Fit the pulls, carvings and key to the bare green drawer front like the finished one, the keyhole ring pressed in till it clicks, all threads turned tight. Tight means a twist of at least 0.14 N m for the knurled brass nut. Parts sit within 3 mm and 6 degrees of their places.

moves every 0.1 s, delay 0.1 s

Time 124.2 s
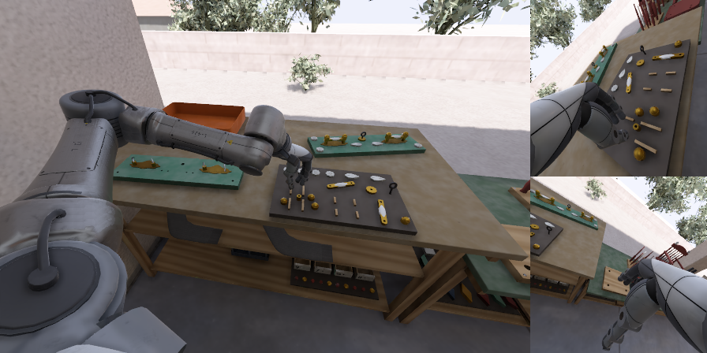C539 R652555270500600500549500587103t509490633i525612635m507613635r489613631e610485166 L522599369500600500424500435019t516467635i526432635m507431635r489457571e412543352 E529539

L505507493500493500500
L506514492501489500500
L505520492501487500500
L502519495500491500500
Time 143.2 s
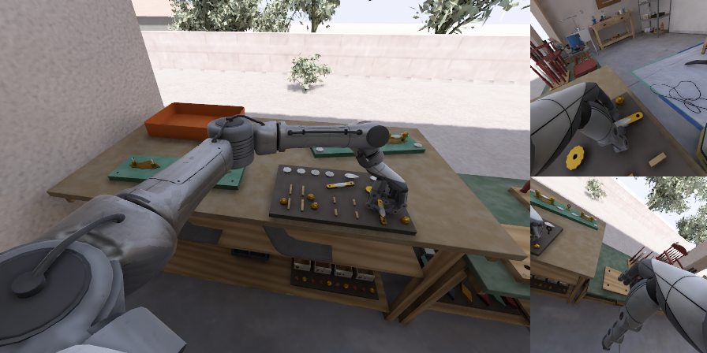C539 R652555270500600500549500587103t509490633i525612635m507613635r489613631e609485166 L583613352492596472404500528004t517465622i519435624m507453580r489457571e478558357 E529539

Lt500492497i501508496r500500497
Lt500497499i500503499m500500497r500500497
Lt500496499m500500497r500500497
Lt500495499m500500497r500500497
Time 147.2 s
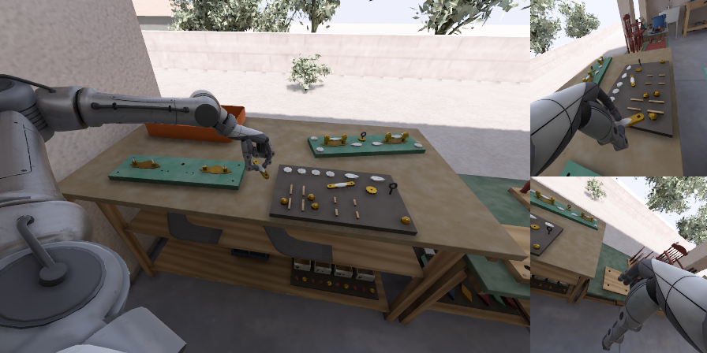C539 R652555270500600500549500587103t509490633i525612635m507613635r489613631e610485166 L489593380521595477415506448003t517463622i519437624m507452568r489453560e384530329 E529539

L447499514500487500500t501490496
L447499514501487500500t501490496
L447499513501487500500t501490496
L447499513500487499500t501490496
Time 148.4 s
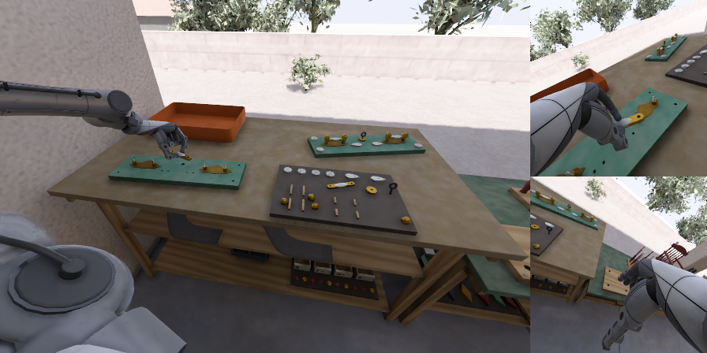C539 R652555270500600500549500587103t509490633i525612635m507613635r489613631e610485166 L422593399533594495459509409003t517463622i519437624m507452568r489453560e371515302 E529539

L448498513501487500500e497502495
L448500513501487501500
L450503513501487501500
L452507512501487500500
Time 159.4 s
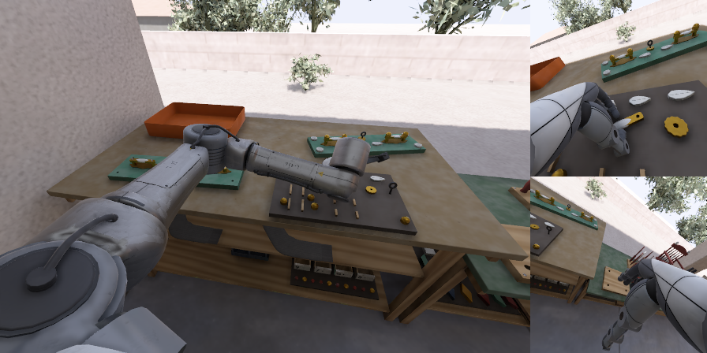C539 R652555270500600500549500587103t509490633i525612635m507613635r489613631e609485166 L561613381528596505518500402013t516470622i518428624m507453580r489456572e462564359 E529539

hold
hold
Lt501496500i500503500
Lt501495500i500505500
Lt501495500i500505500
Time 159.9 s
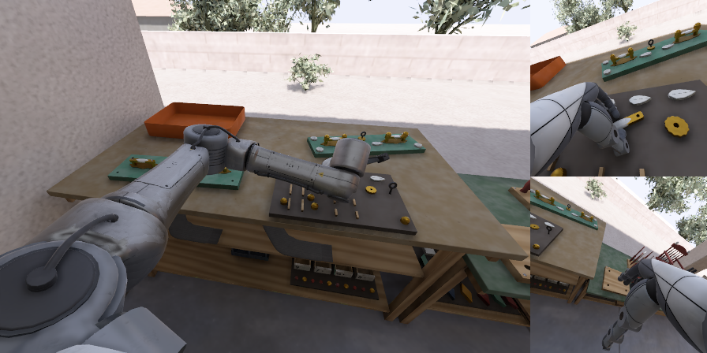C539 R652555270500600500549500587103t509490633i525612635m507613635r489613631e609485166 L561613381528596505519500402009t517467622i518431624m507453580r489456572e462564359 E529539

Lt501495500i501505500
Lt501495500i501505500
Lt500499500i500502500
Lt500497498i500503498r500500499
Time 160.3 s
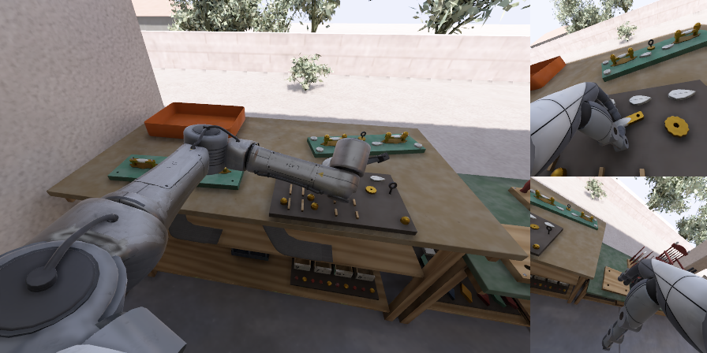C539 R652555270500600500549500587103t509490633i525612635m507613635r489613631e609485166 L561613381528596506519500402004t517464623i519435624m507453580r489456572e462564359 E529539

Lt501493497i501507496m500500497r500500497
hold
Lt500496499i500503499m500500496r500500497
Lt500495499m500500497r500500497
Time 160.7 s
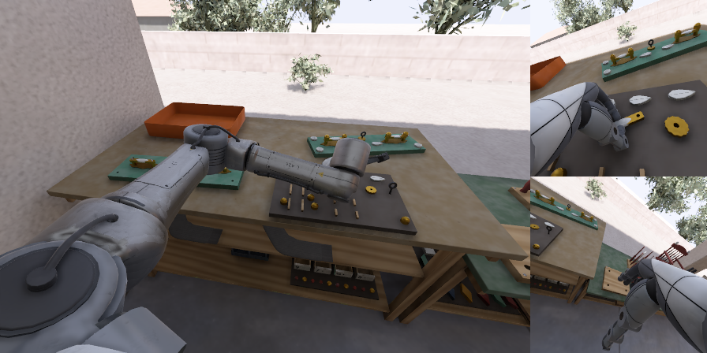C539 R652555270500600500549500587103t509490633i525612635m507613635r489613631e609485166 L561613381528596506519500402003t517463622i519436623m507453577r489456568e462564359 E529539

Lt500496499m500500497r500500497
Lt500496499m500500498r500499498
hold
L499498500
L499496500
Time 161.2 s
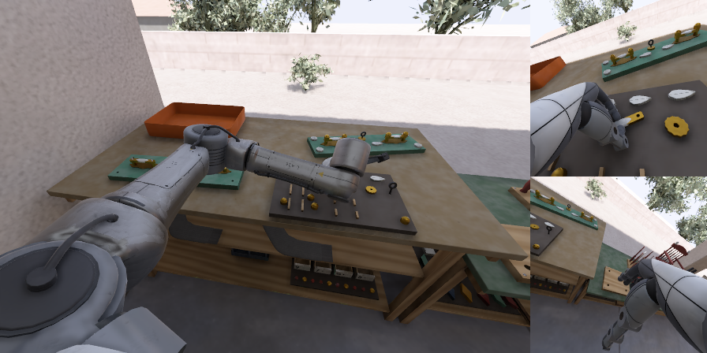C539 R652555270500600500549500587103t509490633i525612635m507613635r489613631e609485166 L561613381528596505519500402003t517463622i519436623m507453574r489455565e462564359 E529539

L499491500t500495499i501504499
L499485499t500494498i501505498m500500499
L499482499t500493498i501507498r500500499
L499483499t500492497i501508497m500499498r500499498
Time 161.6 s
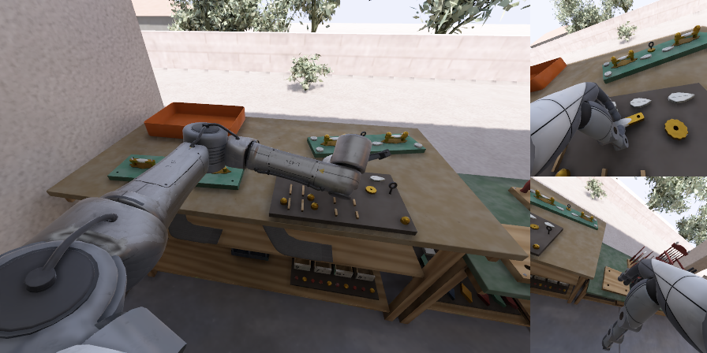C539 R652555270500600500549500587103t509490633i525612635m507613635r489613631e609485166 L561609381528596505519500402002t518462622i519436624m507453573r489455565e462562359 E529539

L499487500t501491497m500499498r500499498
L499493500t501490497i502510496m500499497r500499498
L499497500t501489496i502510495r500500498
hold
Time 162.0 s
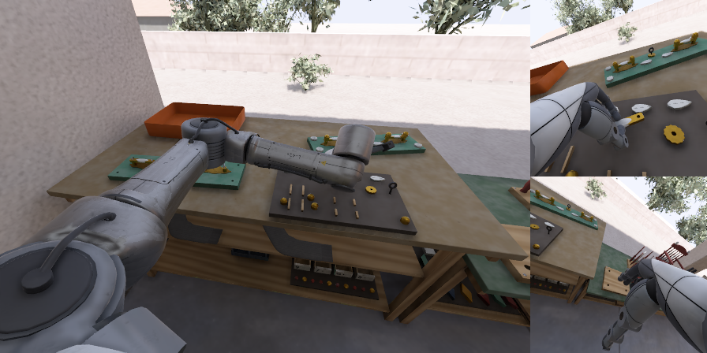C539 R652555270500600500549500587103t509490633i525612635m507613635r489613631e609485166 L561605381528596505519500402002t517462623i519436624m507452570r489454563e462560360 E529539

Lt501489496m500500498r499499498
Lt501489496
Lt501489496
L499495499t501489495
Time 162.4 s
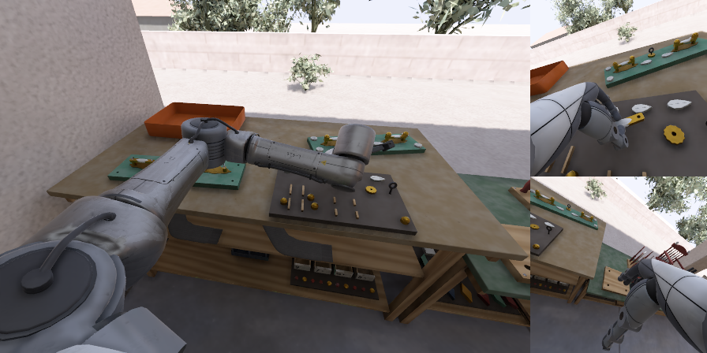C539 R652555270500600500549500587103t509490633i525612635m507613635r489613631e609485166 L561605381528596505519500402003t517462623i519436624m507452568r488453560e462560360 E529539

L499489499t501489495
L494481501500505499500t501489495
L485475503500514499500t501489496e471484503
Re502501502 L474475505500523499500e453481503
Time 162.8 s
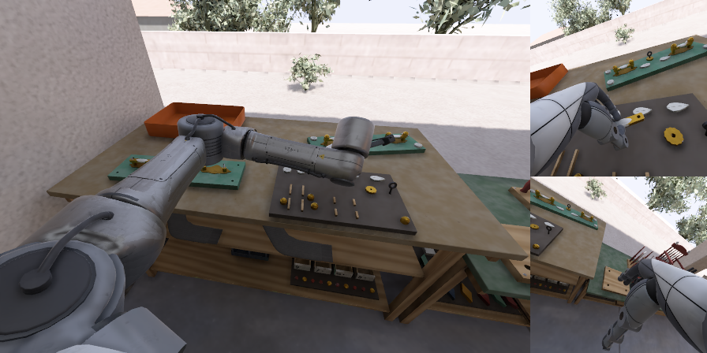C539 R652555270500600500549500587103t509490633i525612635m507613635r489613631e609485166 L558599382529596503510500400003t518462623i519436624m507452568r488453560e456557360 E529539

L465482507500531499500e437484499
L460490509500535499500e432489494
L458493510500536499500e434487489
L458497509499537499500
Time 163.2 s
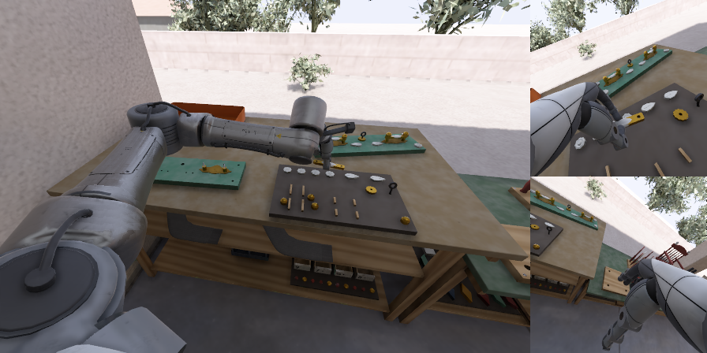C539 R652555270500600500549500587103t509490633i525612635m507613635r489613631e610485166 L543593385528596489462500407002t518462623i519436624m507452568r488453560e430550358 E529539

L459498509499537499500
L459498509499537499500
L460499510499536499500
L460498510499536499500
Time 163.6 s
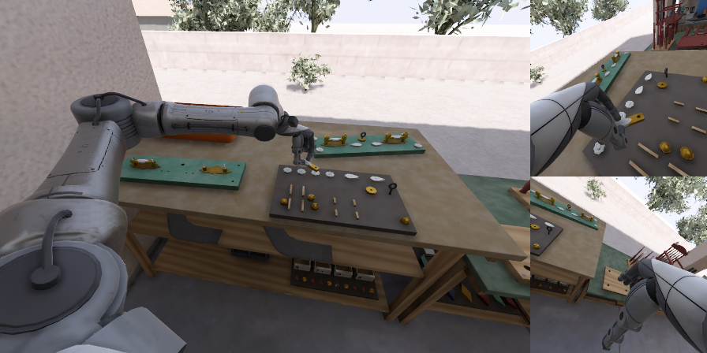C539 R652555270500600500549500587103t509490633i525612635m507613635r489613631e610485166 L526593388518595476420500440002t518462623i519436624m507452568r488453560e413544353 E529539

L461499508499536499500
L461498507498537499500
L462498507498537499500
L462498506498537499500
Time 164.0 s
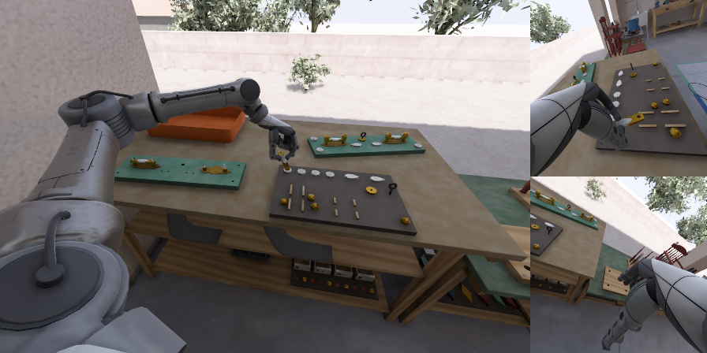C539 R652555270500600500549500587103t509490633i525612635m507613635r489613631e610485166 L509593392505595469401501489002t518462623i519436624m507452568r488453560e413546352 E529539

L462499506498537500500
L461499506499537501500
L461499506499537501500
L461499505498538501500
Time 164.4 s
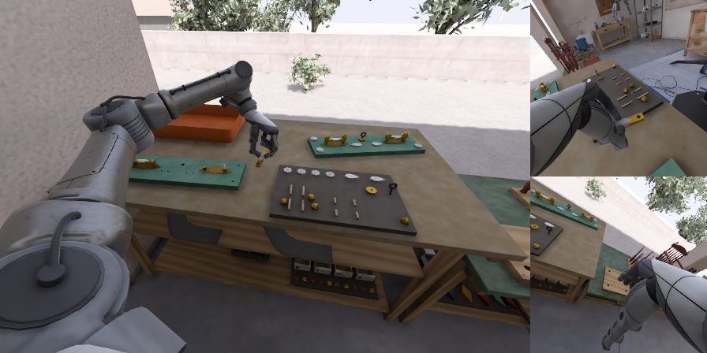C539 R652555270500600500549500587103t509490633i525612635m507613635r489613631e610485166 L492593395489595470409502541002t517462623i519436624m507452568r488453560e422549356 E529539

Re501501502 L462499505498538502500e532497509
L464500504499535502500e528484508
L468499503499532502500e525468504
L468498503499530502500e526457502
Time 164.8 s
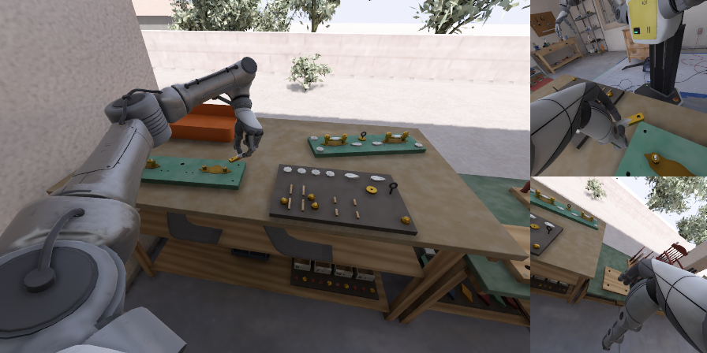C539 R652554270500600500549500587103t509490633i525612635m507613635r489613631e609484166 L476593397475594478440502580002t518462623i519436624m507452568r488453560e431542358 E529539

L465498504500532502500e527454500
L462500505500534502500e522464498
L462503505500535502500e511477497
L465508504500533502500e501488498
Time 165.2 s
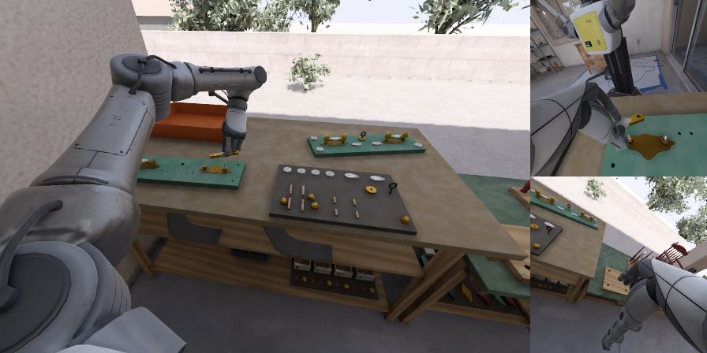C539 R652555270500600500549500587103t509490633i525612635m507613635r489613631e609484166 L461594400466594493485502599002t517462623i519436624m507452568r488453560e437527357 E529539

L474513502499524501500e501494499
L485516501499514501500e503502501
L494513500500507501500e504505502
L498509499
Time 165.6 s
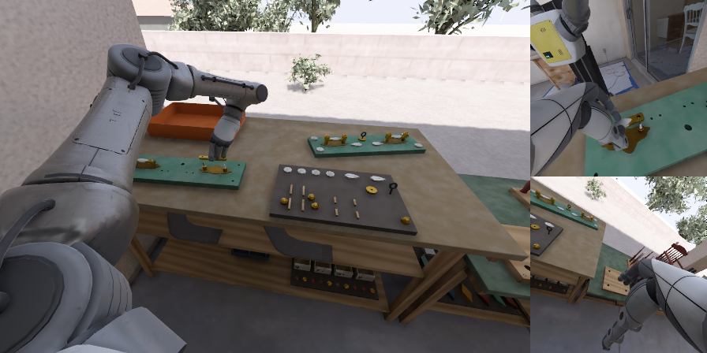C539 R652555270500600500549500587103t509490633i525612635m507613635r489613631e609484166 L454600401465594501509503600002t518462623i519436624m507452568r488453560e437526357 E529539

L499504499
L499502499
hold
hold
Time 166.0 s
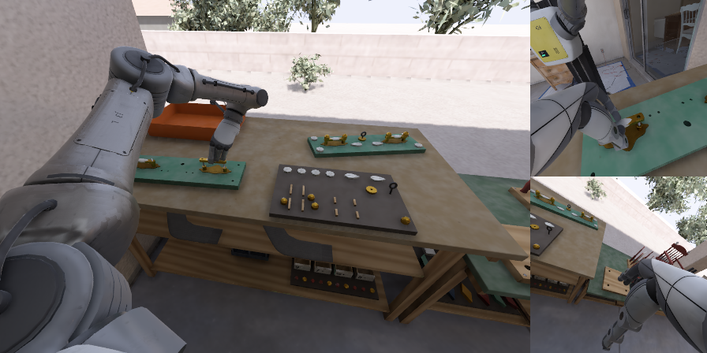C539 R652554270500600500549500587103t509490633i525612635m507613635r489613631e609484166 L453602402464593501510503599002t518462623i519436624m507452568r488453560e437527357 E529539

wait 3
L500499498
hold
hold
L500498499
hold
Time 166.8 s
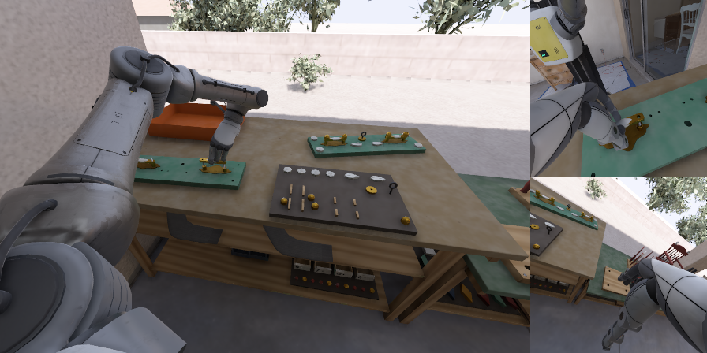C539 R652554270500600500549500587103t509490633i525612635m507613635r489613631e609484166 L454602401464593501510503599002t518462623i519436624m507452568r488453560e437527357 E529539

hold
L499500498502499500500
L499500498504499500500
L499500499503499499500
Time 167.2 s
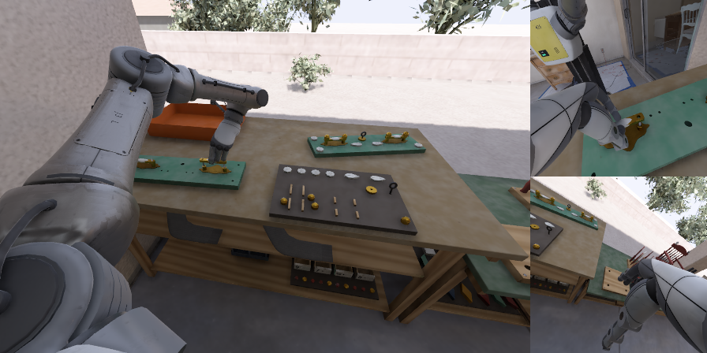C539 R652554270500600500549500587103t509490633i525612635m507613635r489613631e609484166 L454602401464593502509501600002t518462623i519436624m507452568r488453560e435526356 E529539

L500501499
L500502499
L500503499
L500504499
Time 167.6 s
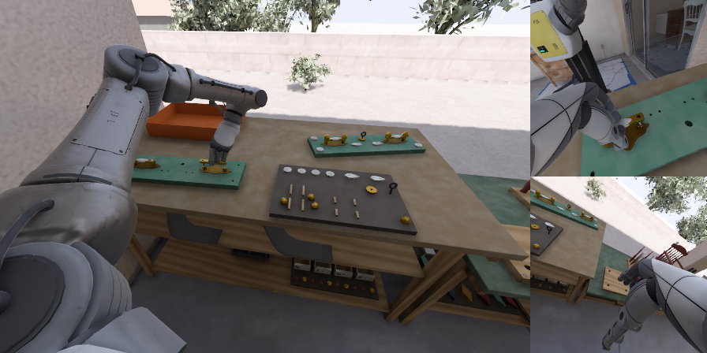C539 R652554270500600500549500587103t509490633i525612635m507613635r489613631e609484166 L454603401465594504508499600002t518462623i519436624m507452568r488453560e435526357 E529539

L499504499
L499504499
L500504499
L500504499
